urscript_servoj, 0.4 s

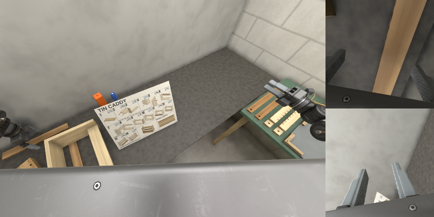R joints 41 82 -94 80 53 35 -23, 514 -549 321, 82 57 0, 24 -35 -91, 41. L joints 65 64 -124 40 -38 30 27, 365 757 55, 0 0 -100, 85 52 0, 110. Torso joints 864. Base. Camera 118 -2 765, 53 -2 -85, -3 -100 0
servoj([0.7202, 1.4241, -1.6353, 1.3979, 0.9285, 0.6173, -0.4040]) # right
rq_move(160) # right
servoj([1.1257, 1.1119, -2.1612, 0.7052, -0.6680, 0.5274, 0.4654]) # left
rq_move(0) # left
set_torso([0.864])
set_base([0.000, 0.000, 0.0000])

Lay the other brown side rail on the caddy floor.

servoj([0.7189, 1.4248, -1.6356, 1.3977, 0.9311, 0.6177, -0.4031]) # right
servoj([0.9702, 0.9985, -2.1497, 0.4987, -0.5685, 0.6427, 0.5203]) # left
set_base([0.000, 0.000, -0.0002])
